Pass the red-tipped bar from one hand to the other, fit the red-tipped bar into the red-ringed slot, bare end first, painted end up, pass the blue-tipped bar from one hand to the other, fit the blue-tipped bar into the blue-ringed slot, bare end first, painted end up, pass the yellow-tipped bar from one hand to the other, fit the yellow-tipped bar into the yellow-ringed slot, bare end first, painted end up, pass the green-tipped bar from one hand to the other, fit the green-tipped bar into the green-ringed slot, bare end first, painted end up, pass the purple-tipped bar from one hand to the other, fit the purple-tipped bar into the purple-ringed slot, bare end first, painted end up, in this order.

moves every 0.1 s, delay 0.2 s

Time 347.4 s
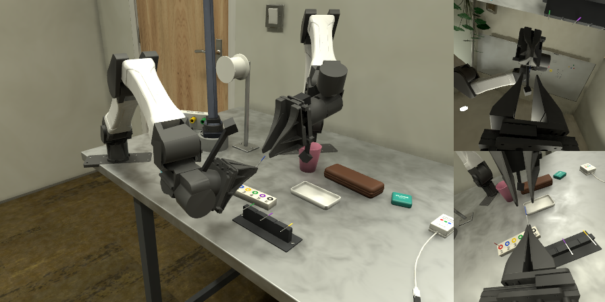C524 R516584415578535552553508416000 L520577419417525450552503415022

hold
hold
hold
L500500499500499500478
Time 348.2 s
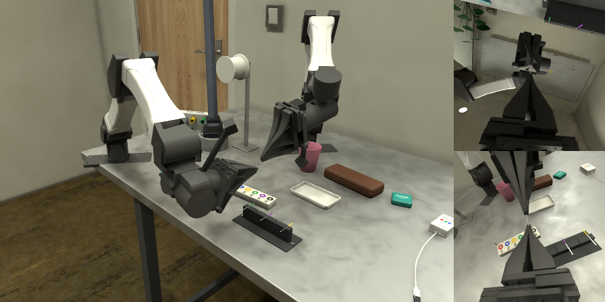C524 R516584415578535552553508416000 L519579418417526450552503415000

hold
R501497500500500499514
hold
R500497499
hold
R499498499 L502498499
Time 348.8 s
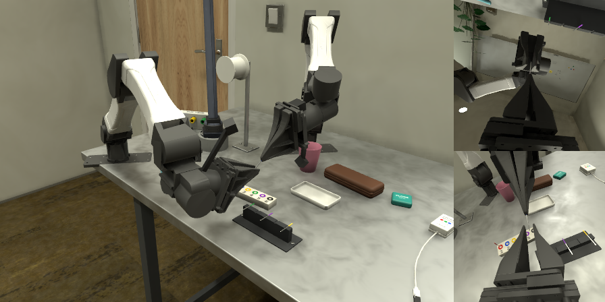C524 R516584415578535552553508416014 L519579418417526450552503415000

R496499497499500500500 L504496500500499499500
R493500495497500500500 L502497502502498498500
R492503493494499501500 L497502504506497496500
R494508491490498501500 L492510505511495494500
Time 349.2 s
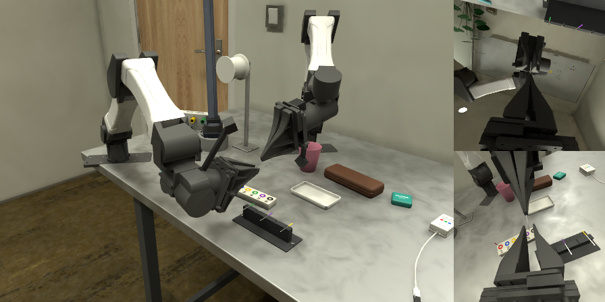C524 R516583414578535552553507416014 L519579418417526450553503415000

R498512490486498501500 L488517508515494491500
R501515489482498501500 L487521510516493489500
R503516488480497501500 L488523512516493487500
R504515487479497501500 L489522515515493485500
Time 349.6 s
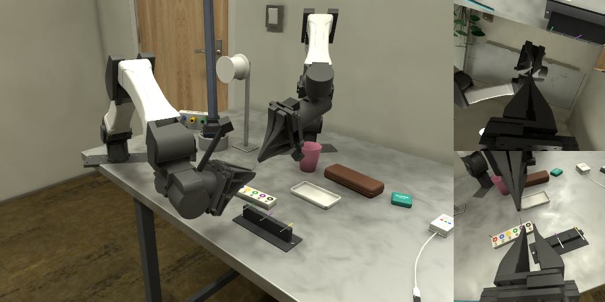C524 R514586411577542548555495416014 L516582420423540450558510419000

R504515486480498501500 L491521518514493484500
R505514484480499501500 L494519520513493483500
R505513482479499501500 L497516521512494482500
R505511481479499501500 L500514522510495481500
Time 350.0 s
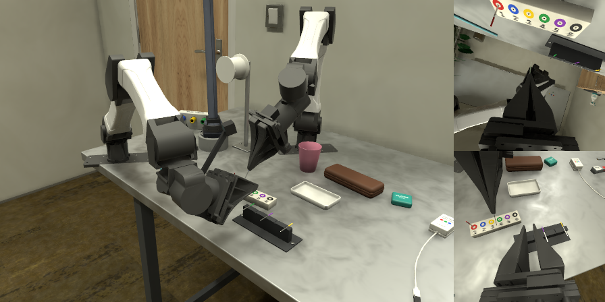C524 R516591406575554538557475422014 L512590426437563453567513427000

R505509479479499501500 L502512523508496481500
R505508478480500501500 L503512523507497483500
R505508477480501501500 L503512521505497486500
R504507479483501501500 L502511517503498490500
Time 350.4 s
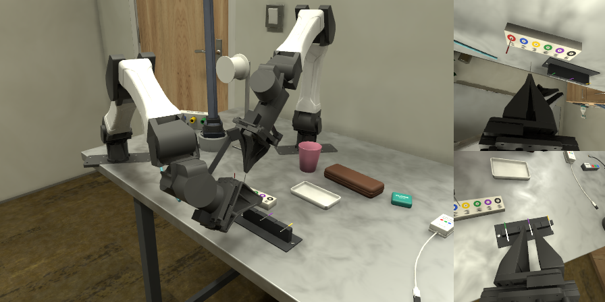C524 R518595399575563523558456431014 L512595434457581459573505432000

R502504484488501501500 L501509510
R501501490493500500500 L500507505500499498500
R501501495496500500500
R501501498
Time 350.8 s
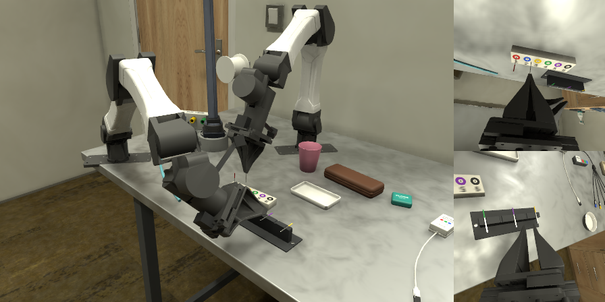C524 R519597392574566511557445439014 L512599439467586461575499433000

hold
hold
L494501498499500502500
L489502497499500503500
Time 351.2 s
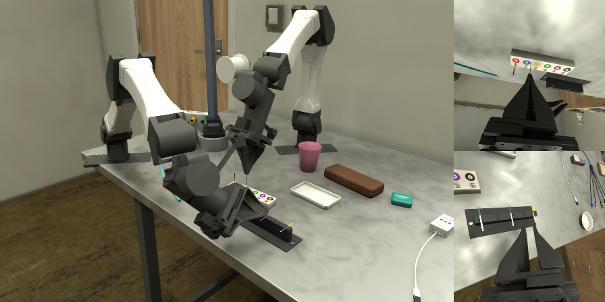C524 R519597392575566509557444441014 L512599440467586461575498434000

L489503495499500503500
L491503495499500501500
L494503496
L497504498
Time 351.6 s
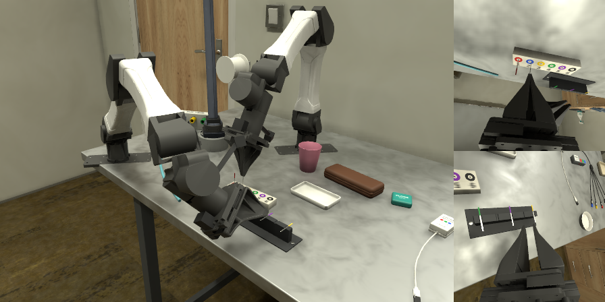C524 R519597392574566509557444440014 L509600439465585460574499433000

L499503499
hold
L501503501
hold
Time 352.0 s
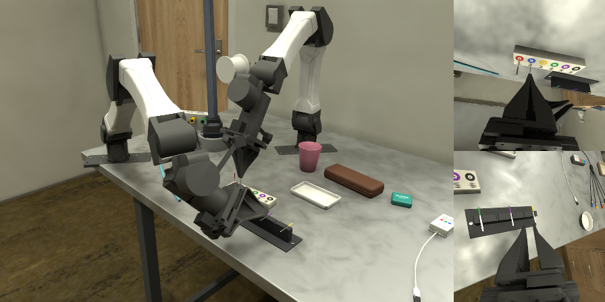C524 R519597392574566509557444440014 L508601438465584459574499433000

hold
L501500501502499499500
L502497501503499499500
L502496502
L502498503501500500500
L501500502
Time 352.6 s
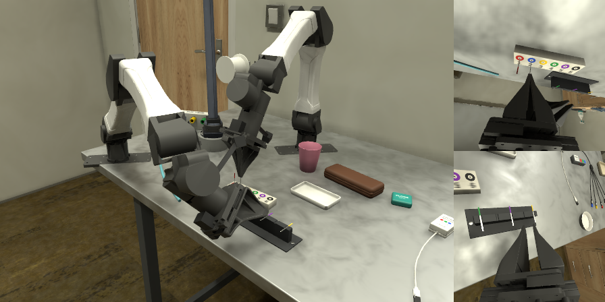C524 R519597392574566509557444440014 L509600438466585461575499433000

L500501501
L500503500
L500505499
L499505499
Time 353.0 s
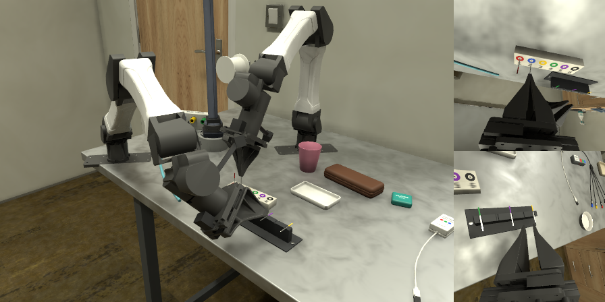C524 R519597392574566509557444440014 L509601438466586461575499433000

hold
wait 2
L499502500
L499503500499500501500
L499504500
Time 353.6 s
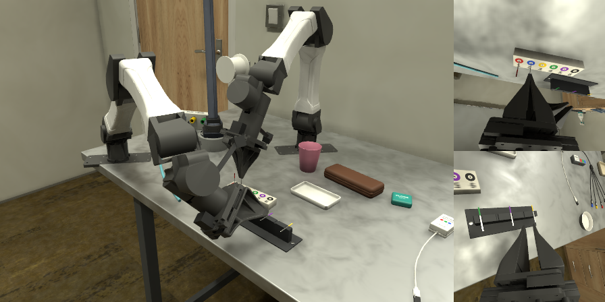C524 R519597392574566509557444440014 L509602438466586461575499433000

L500505499
L500503499500500500500
hold
hold
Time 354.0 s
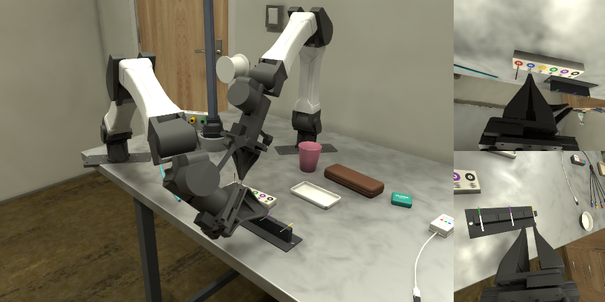C524 R519597392574566509557444440014 L509603438465585460575499433000

L500500500
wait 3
L500500500500500500514
hold
hold
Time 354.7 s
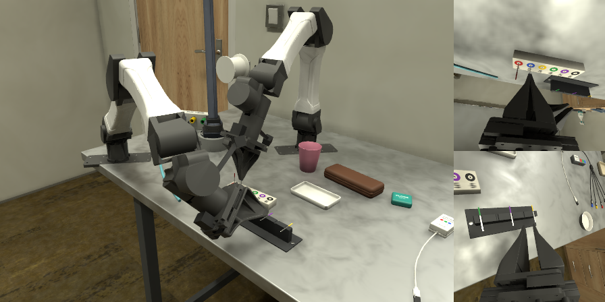C524 R519597392574566509557444440014 L509603438465585461575499433013

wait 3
R503503497497500501500 L500497500
R505506495495501501500 L500492500
R509508492493501501500 L501486500500501501500
R510509490493501501500 L501482499499501502500
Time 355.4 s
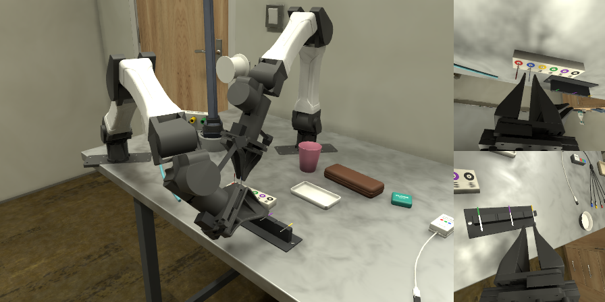C524 R520598391574567508558443441014 L509602438465585461574499433014

R510507491493501501500 L503480499498503504500
R507505493495501501500 L504481498497504505500
R504503495497501500500 L504484498496504505500
R501502498 L503488499497504505500
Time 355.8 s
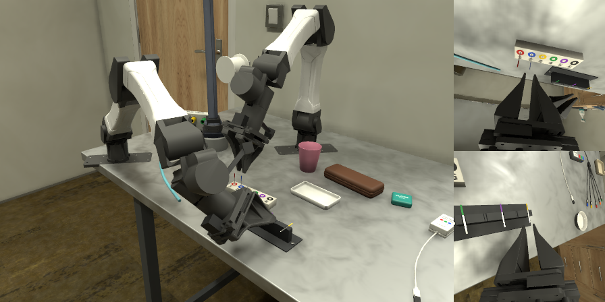C524 R523600388574568501558438446014 L510595438461582459573501431014

hold
hold
hold
R504504498
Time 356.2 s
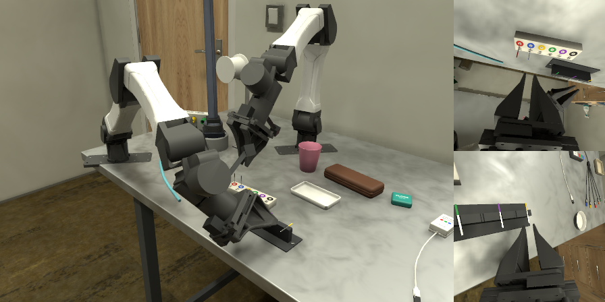C524 R523601388574567501557438446014 L510592437456580459571502429014

R508509497
R511513497
R512514498
R509511498
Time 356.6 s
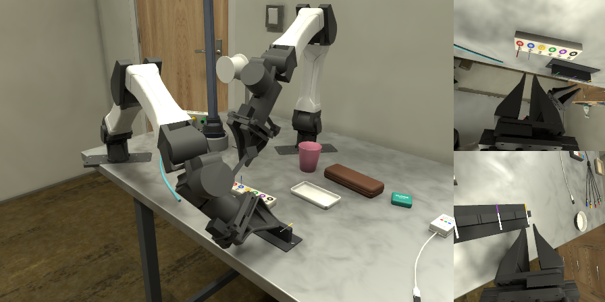C524 R525603388574567501557438447014 L510592437456580459571502429014

R506507498
R504504499
hold
hold
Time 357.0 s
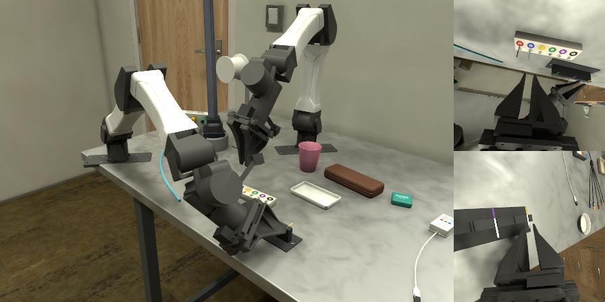C524 R528606388574567501557438446014 L510592437456580459571502429014

hold
R501501498499501501486
L499499499
hold
R500501499500500500500
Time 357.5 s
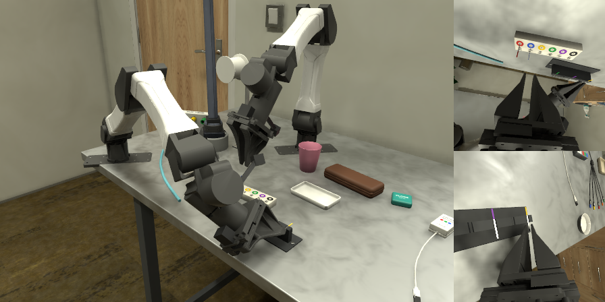C524 R528606388574568500557438447000 L510592437456580459571502429014

hold
R501501500
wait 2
R500497501 L500496495497502503508
R499491501 L501492491495504505500
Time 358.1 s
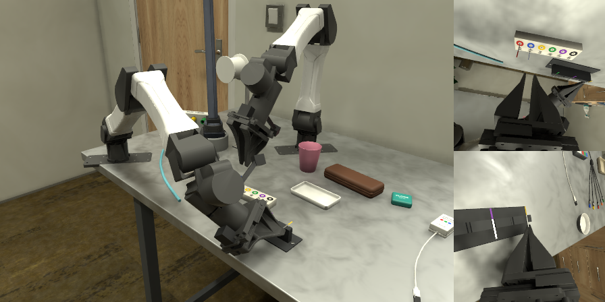C524 R528606387574568500557438447000 L510592437456580459571502429014

R499484502502500499500 L503488485492507508500
R500478504503500497500 L504484482490509510500
R500475509507500494500 L506480480487510511500
R499474513511500491500 L508478480485510511500
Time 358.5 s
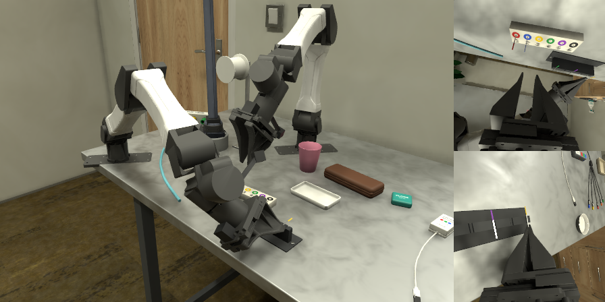C524 R528602388574567501556438446000 L512588433446572456565502424022

R498474518515499490500 L510477480484509510500
R497473521517499489500 L512477481484509509500
R496471522518499489500 L513476483483509507500
R495470522518498489500 L513476486482509506500
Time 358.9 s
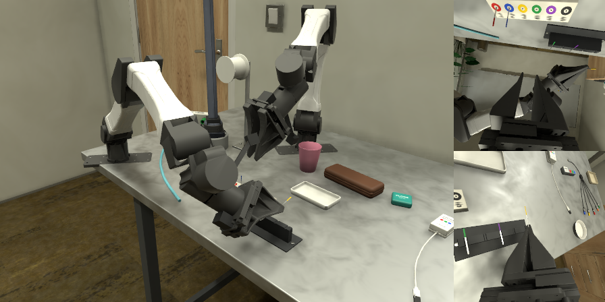C524 R527593394581557512550442436000 L515580425433555450557495418022

R494470522518497489500 L514475487481509505500
R493470522518497489500 L514475489481509505500
R491471520517497490500 L514475491481508504500
R489474518516497491500 L514478493481507503500
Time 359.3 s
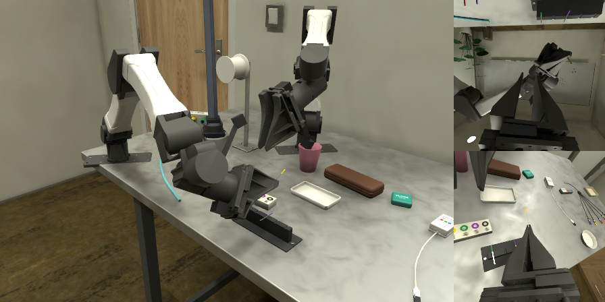C524 R525583402587541526545453424000 L521572420424538447548479415022

R490479514512497493500 L511484493484506502500
R493485509508498495500 L507491493487505501500
R497491505504499497500 L501496494492503500500
L497501495496502500500
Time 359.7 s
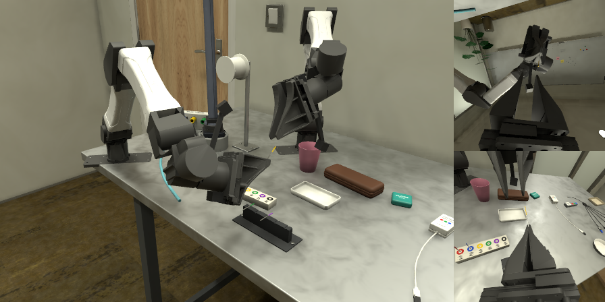C524 R521576408589529535544462419000 L525565418419525447543463418022

L497502497498501500500
hold
hold
hold
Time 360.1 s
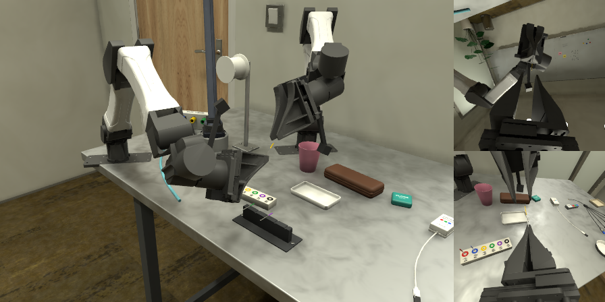C524 R521575408589528536544463418000 L525566416419524447542460418022

L497502498499501501500
L496504495499502501500
L495506493498502502500
L495506493
L496505493499500501500
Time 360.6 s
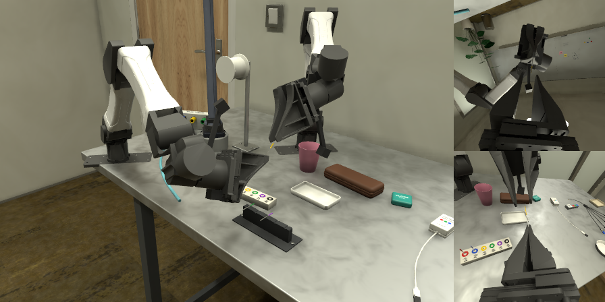C524 R521575408589528536544463418000 L524567415418522448541460418022

L497503495
L498502497
L499500498
L500499498
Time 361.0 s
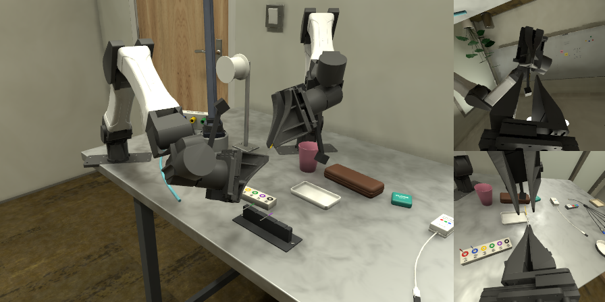C524 R521575408589528536544463418000 L522569413417522448541460418022

hold
L500499499499499500478
hold
hold
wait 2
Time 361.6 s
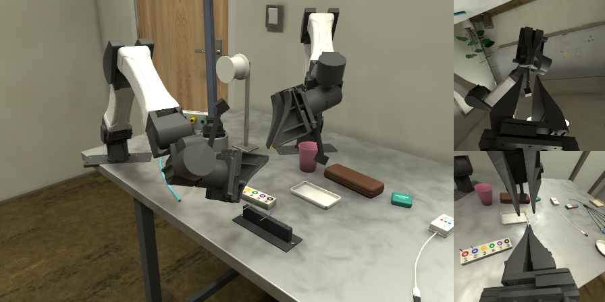C524 R521575408589528536544463418000 L522569413418522448541459419022

hold
hold
hold
hold
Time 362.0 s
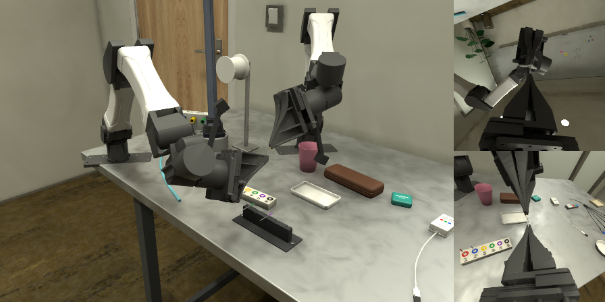C524 R521575408589528536544463418000 L522569413418522448541459419000

hold
R500497501500500499514
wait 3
R498497499 L501498500
R495497497500500500500 L503496501
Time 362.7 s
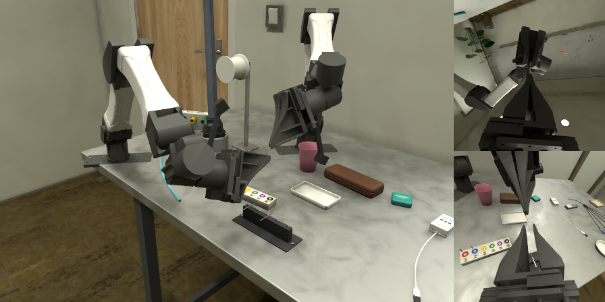C524 R521575408589527536544463418014 L522569413418522448541459419000

R492500495499500502500 L502499503502500498500
R491505493498501506500 L498506504506500495500
R491513491496503510500 L495515503509501492500
R491519490494503514500 L491522503512501490500
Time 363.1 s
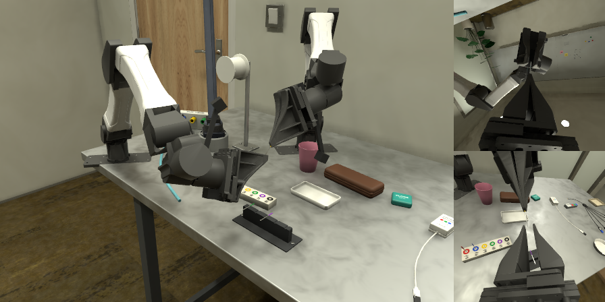C524 R519575407589529535544463418014 L523569414418523448541460418000

R490524491493503517500 L489528505514502488500
R488525494493502518500 L490529508514502487500
R486525496494500519500 L491528510514503486500
R483524497494499519500 L493526512514504485500
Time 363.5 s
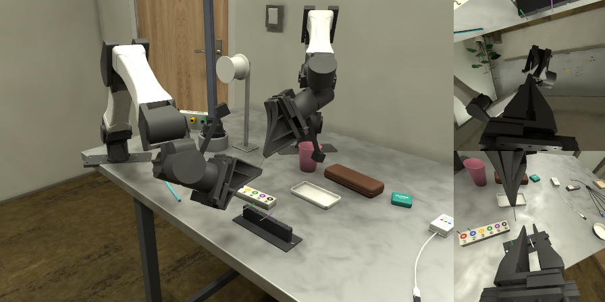C524 R515583403582550528548465420014 L519578416422544456534470411000

R481522498494497519500 L494525514513505485500
R480520500495496518500 L495523517512506485500
R482516501496496515500 L497521519512506485500
R486512502497497511500 L499518520512507484500
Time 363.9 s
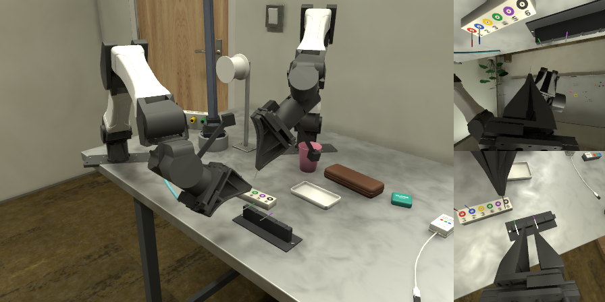C524 R509590402567570525558472424014 L516588421430564470523481405000

R491508502498498507500 L500516521511507484500
L501514521510508485500
R499502500 L501513520509507487500
R500500500 L501514518507506490500
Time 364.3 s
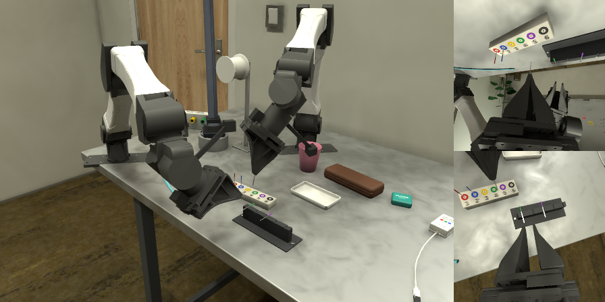C524 R506593403559577525563476426014 L516593427440579484513491401000

L500513514505504493500
L499510508
R500501500 L499507504
L500504502
